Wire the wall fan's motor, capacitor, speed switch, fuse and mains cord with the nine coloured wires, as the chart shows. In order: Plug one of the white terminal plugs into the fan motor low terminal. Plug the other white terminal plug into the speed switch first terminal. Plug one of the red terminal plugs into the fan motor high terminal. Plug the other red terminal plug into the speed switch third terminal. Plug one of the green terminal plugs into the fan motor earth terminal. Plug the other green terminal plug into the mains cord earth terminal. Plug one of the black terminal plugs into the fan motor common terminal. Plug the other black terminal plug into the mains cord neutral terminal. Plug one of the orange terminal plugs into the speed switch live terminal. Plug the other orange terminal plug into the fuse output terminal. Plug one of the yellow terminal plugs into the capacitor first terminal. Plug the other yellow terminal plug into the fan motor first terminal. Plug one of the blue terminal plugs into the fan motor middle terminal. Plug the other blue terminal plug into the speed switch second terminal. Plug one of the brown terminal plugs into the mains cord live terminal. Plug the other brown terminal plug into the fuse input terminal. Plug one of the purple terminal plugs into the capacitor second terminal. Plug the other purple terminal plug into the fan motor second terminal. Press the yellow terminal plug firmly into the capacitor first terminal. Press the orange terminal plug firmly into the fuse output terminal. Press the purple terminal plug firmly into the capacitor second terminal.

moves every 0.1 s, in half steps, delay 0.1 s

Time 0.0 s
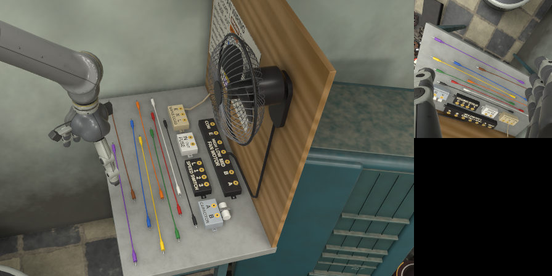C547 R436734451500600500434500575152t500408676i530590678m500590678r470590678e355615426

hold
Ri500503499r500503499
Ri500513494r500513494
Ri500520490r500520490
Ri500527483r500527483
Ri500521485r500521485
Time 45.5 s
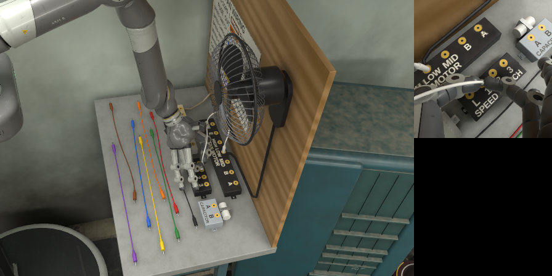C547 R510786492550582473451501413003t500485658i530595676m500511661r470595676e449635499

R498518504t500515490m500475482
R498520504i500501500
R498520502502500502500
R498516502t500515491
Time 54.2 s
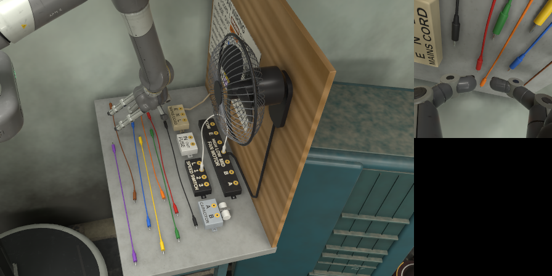C547 R460789554482591537409499459019t500478658i530624657m500520660r470625657e441634511

R500506502489524513500
hold
R502500498498500500500
hold
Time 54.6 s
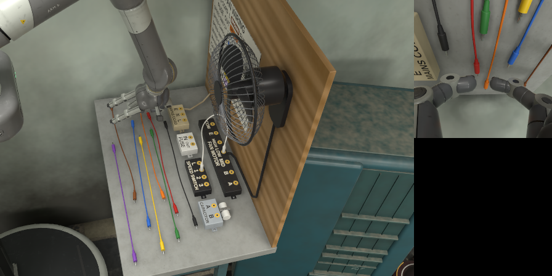C547 R460790554480592534405491469019t500478658i530624657m500520660r470625657e438635516

hold
R500516502500502500500
R502530502
R504540502502504500500
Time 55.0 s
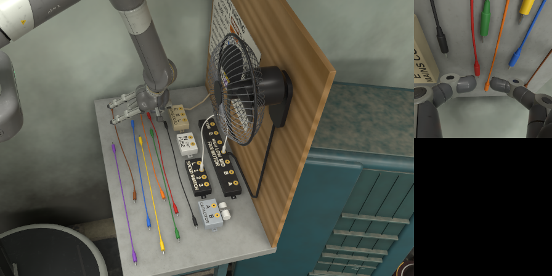C547 R460793554481592534405491470019t500478658i530624657m500520660r470625657e439638516

R504542502502504500500
R502534498500504500500
R502520500500504498500
Rt500499501
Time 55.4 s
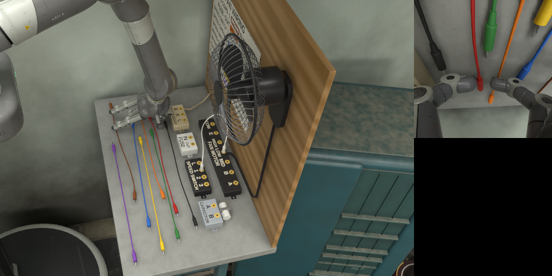C547 R461800555482592536404492473018t500479656i530625657m500520660r470625657e441644516

hold
R498508498500502502500t500498503
Rt500497503
hold
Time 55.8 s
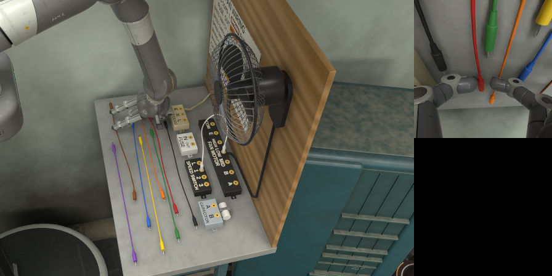C547 R461800555482592536404492473018t500480656i530625656m500520660r470625657e441644516

Rt500497504m500499500
Rt500502502m500495500
hold
Rt500503502m500495500
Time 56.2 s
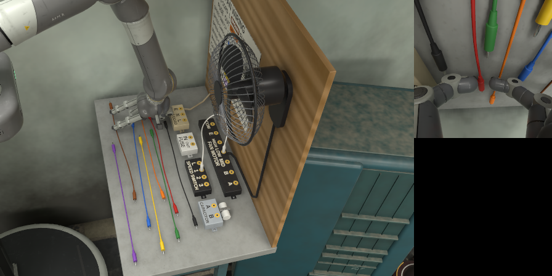C547 R462800555483592536404492473013t500481656i530625656m500517660r470625657e441644516

Rm500495500
Rt500502502m500495500
Rt500502502m500495500
Rt500503501m500495500
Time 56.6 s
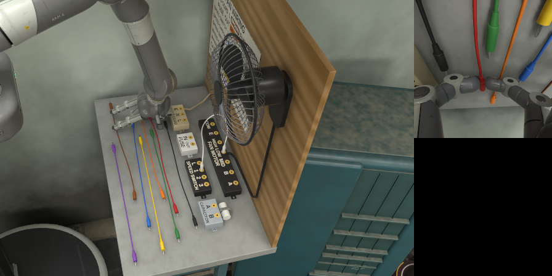C547 R462800555483592536404492474005t500483657i530625656m500512660r470625657e441644516

Rt500498501m500499500
Rt500504498i500497503m500490494r500496503
Rt500510495i500494505m500482488r500493506
Rt500514493i500493506m500477484r500493506
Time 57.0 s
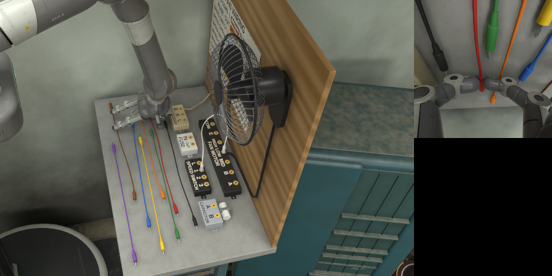C547 R462800555483592536404492473004t500483657i530624657m500510660r470621660e441644516

Ri500493506r500492506
R494504497i500492506r500492506
R494498497m500477485r500492506
R498488500t500515492i500492506r500492505
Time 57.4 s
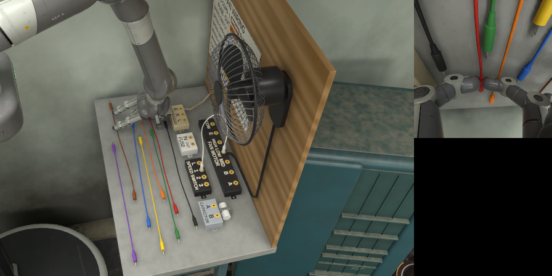C547 R461799554481592535404491473003t500483657i530620661m500510660r470612667e441643516

R500476500i500492506r500492505
R500472500t500514492i500492505m500479486r500492505
R500478500t500510494i500492505m500483490r500492505
R500488500t500507496i500492505m500488493r500492504
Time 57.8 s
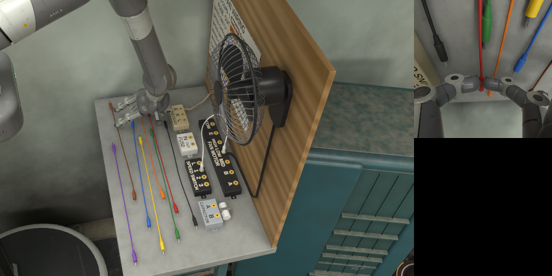C547 R461794554482592536404491474003t500484658i530610667m500510661r470602673e440639516

Ri500492505r500495502
Ri500493504
Ri500493504r500497501
Ri500493504
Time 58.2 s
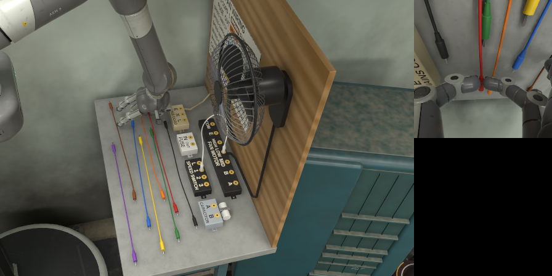C547 R461794555482592536404491474003t500484658i530601673m500510661r470596676e440638516

R502492498495496489500
R504482498489490473500t500508496i500495502
R506468499484484460500m500487492
R511458495480482456500t500510494i500499501m500484490e463438507
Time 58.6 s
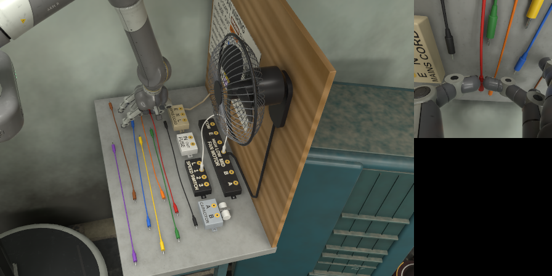C547 R462790554496596528406506467003t500484658i530594676m500510661r470595676e435631518

R515450491478482458500t500511494m500482489
R519446488478484460500t500513492m500480487
R521446488478482460500t500514491m500478485e481454488
R526448484474480459500t500515490m500476483e460464514
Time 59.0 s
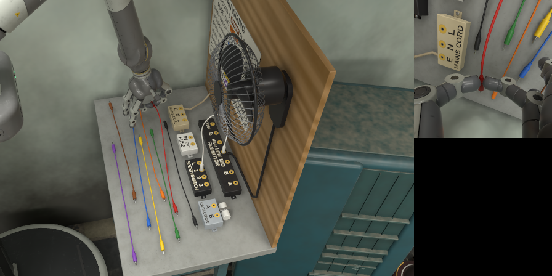C547 R467779551524596514417528451003t500484658i530595676m500510661r470595676e430619515

R536454485472480459500
R546462480468480459500
R561474472466478461500
R578484463463478462500
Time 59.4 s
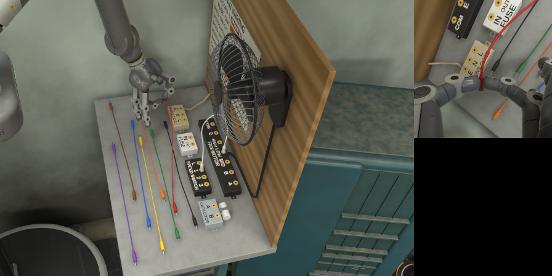C547 R478770546550586499437536431003t500484658i530595676m500510661r470595676e420617523

R591490456461478466500
R601492451459480468500
R607492448460480474500
R609492448462482482500
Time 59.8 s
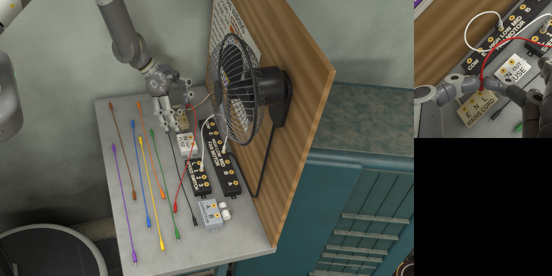C547 R500767536569571486457525413003t500484658i530595676m500510661r470595676e419627530

R609496448467484489500
R601502451470486495500
R580516459476488498500
R557536475482490500500
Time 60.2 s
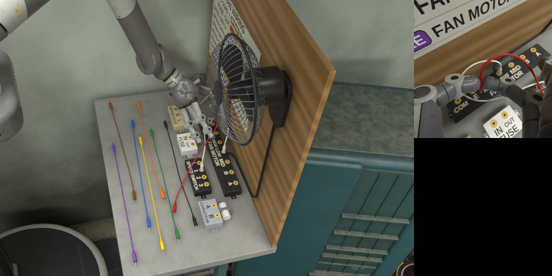C547 R522768525574564479468506406003t500484659i530595677m500510661r470595676e427636528

R534550485488494501500
R517556494
R506550497
R502534498500500500500
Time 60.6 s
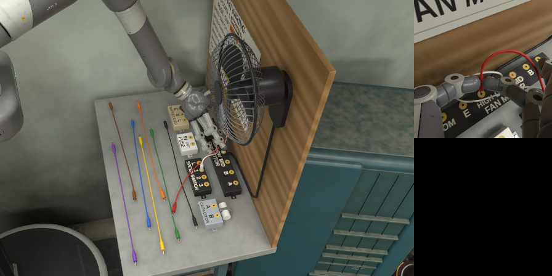C547 R527779523574563477470500405003t500484659i530595677m500510661r470595676e431648529

R500518500t500514491i500499500m500478485
Rt500511494i500497501m500483490r500497501
Rt500508496m500487493
Ri500499500r500499501
Ri500501500r500501500
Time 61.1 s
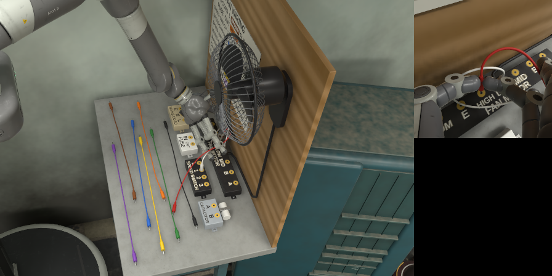C547 R527782523574563477470500405003t500484659i530592677m500510661r470593677e431651529

R502500500t500509495
R502506500496500502500
R502514500492500503500
R502516500
R500512500
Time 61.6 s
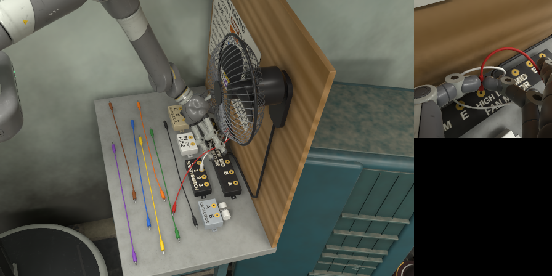C547 R527784523573563474470496405003t500484659i530594677m500510661r470593677e432653529

R498508500
R498506500
R496504500503500508500
R492504501507500515500i500501499m500486491r500501499
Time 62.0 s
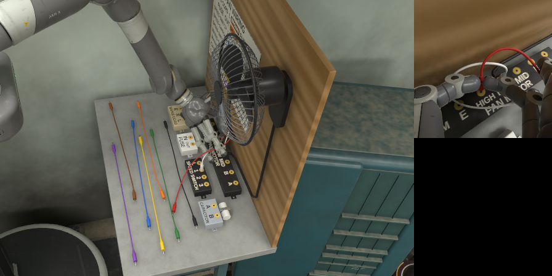C547 R527785523573563474470496405003t500484659i530594677m500510661r470593677e433653528

R488504501510500519500t500511494m500483490
R484506500512500523500t500512493m500481488
R490510499512500525500t500514491m500479486
R498512500510500523500t500515491m500477485
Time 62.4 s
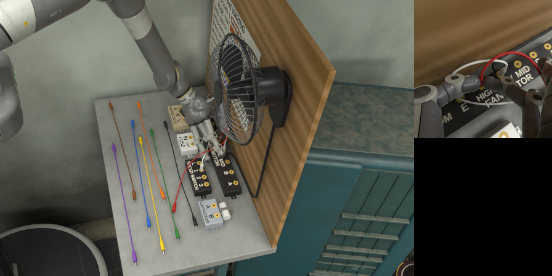C547 R524786524563575479470499405003t500484659i530595676m500510661r470594676e438646521

R502512498507500515500t500516490m500475483
R500514500
R498518500
R498522500
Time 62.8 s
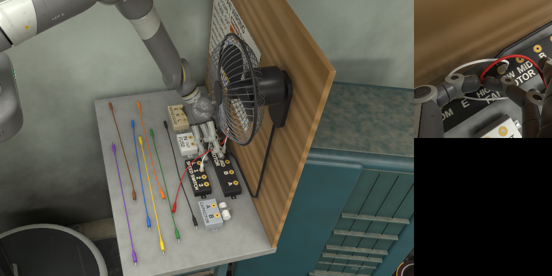C547 R525787524557581482470500404003t500484659i530595676m500510661r470594676e441645517

R500522498
R502518498
R502514498
hold
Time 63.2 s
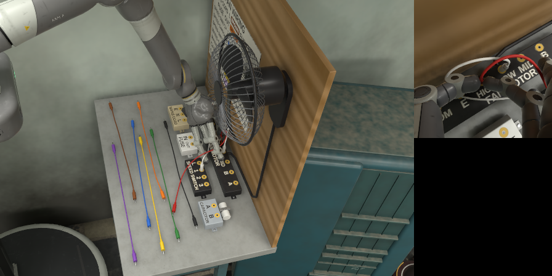C547 R525788524556581483470500404003t500484659i530595676m500510661r470594676e441646517

hold
R502510498
R500504498
R500500498
R502498500
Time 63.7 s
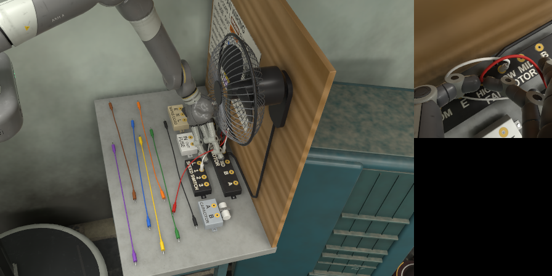C547 R525788524556581483470500404003t500484659i530595676m500510661r470594676e441646516

hold
R502498498i500499500m500477484
Rt500517489m500475482
hold
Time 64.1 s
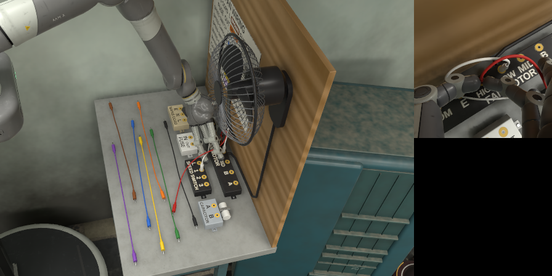C547 R525788524556581483470500404002t500484659i530594676m500510661r470594676e441646516

Rt500516490i500501500
Rt500511492i500508496m500483487r500508496
Rt500501497i500517491m500498495r500520489
Rt500494500i500523487m500509498r500524486
Rt500493500i500518489m500511499r500518489
Rt500493500i500514489m500511501r500515489
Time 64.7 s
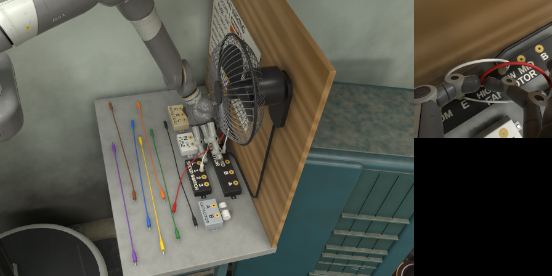C547 R526787524556581483471500404008t500482658i530614666m500514659r470612667e442646516

Rt500497500i500508493m500505501r500511491
Rm500501501r500508493
R500498500i500505496m500499500r500505495
R498492498r500506495
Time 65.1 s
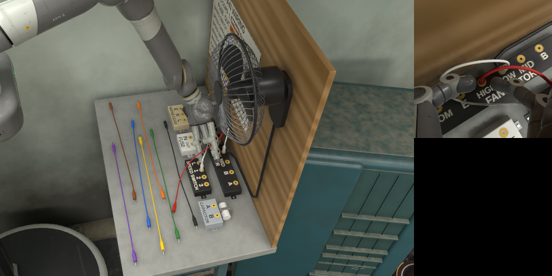C547 R525788524556581483470500404020t500478658i530622660m500521660r470621660e441645516

R496482498i500502498r500505496
R496468498500502498500
R494454495500506498500r500505495
R489444487505514494500r500502498
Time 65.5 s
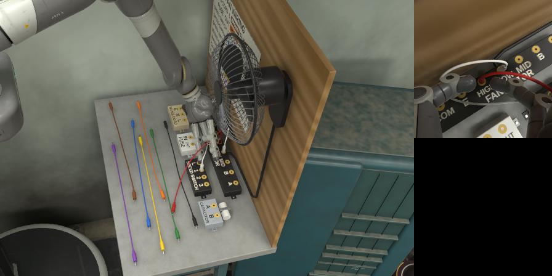C547 R525782524557580482469501405020t500478658i530624657m500521660r470625657e440640516

R482440474509524491500r500501499
R472444455509530491500
R462452436511536491500
R452472417513540495500r500501499
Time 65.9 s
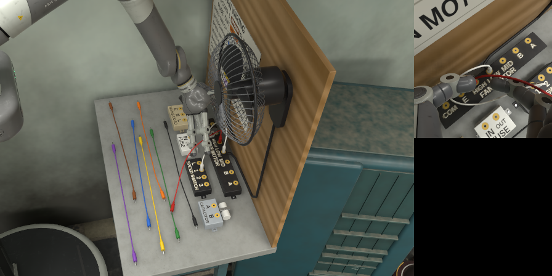C547 R520770516558578477452509413020t500478658i530624657m500520660r470624658e433628518

R447494403514544499500
R444510392514546503500
R440520388513546507500r500502498e522484462
R440522390513546513500
